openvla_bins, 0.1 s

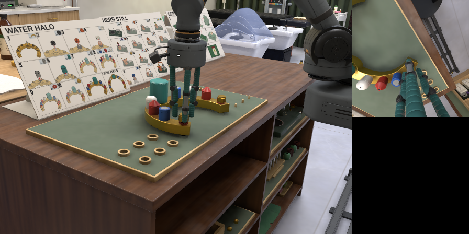R 22 -9 1028, -4 94 35, 90 18 -39, 36. Base. Camera 426, 4 -94 -35

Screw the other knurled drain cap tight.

128 128 128 130 89 114 73 128 128 128
